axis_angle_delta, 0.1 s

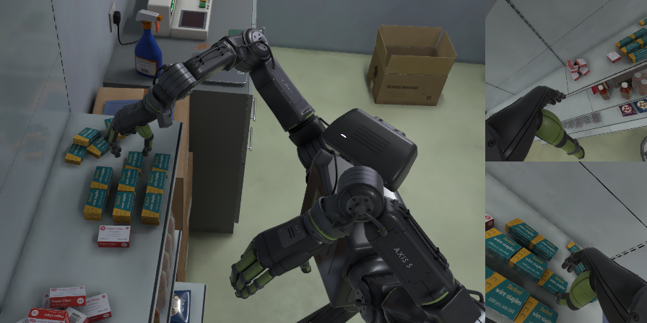R 519 -217 1291, 1 4 -100, 98 -21 1, 48, tips 15 15 124, 24 78 126, 7 78 125, -10 41 60, -21 39 55. L 328 276 1469, 0 0 -100, -100 0 0, 96, tips 15 12 123, 21 -106 124, 4 -106 125, -13 -107 122, -28 -104 102. Base. Camera 559 797 2302, -21 -67 -72, -97 22 8

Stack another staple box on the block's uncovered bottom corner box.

right position: 1.3 -3.8 1.0; rotation: -0.05 0.01 1.00 8.1; gripper: 4.7; thumb: 0.0 0.1 0.0; index: 0.0 0.0 0.0; middle: 0.0 0.0 0.0; ring: 0.0 0.1 0.4; little: 0.0 0.0 0.1
left position: 0.0 0.0 0.0
